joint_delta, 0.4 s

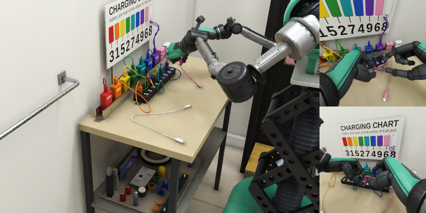R joints 2 13 -15 118 29 -39 28, 506 -42 167, 35 69 -64, 91 -9 40, 8, tips 15 31 124, 15 63 126, 7 44 74, -10 40 66, -21 39 60. L joints 46 38 -58 104 41 -49 72, 517 -1 131, -3 -61 -79, -100 0 3, 3, tips 9 -34 124, 17 -59 126, 6 -44 64, -10 -43 56, -22 -42 51. Torso joints 309. Base. Camera 28 1398 744, 33 -80 -50, -92 -40 4

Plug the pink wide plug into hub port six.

R489495479514405518513499t500500500i500500500m500500500r500500500l499500499 L501501501501500499500497t504489497i501510497m500500500r500500500l501500500 B500500500
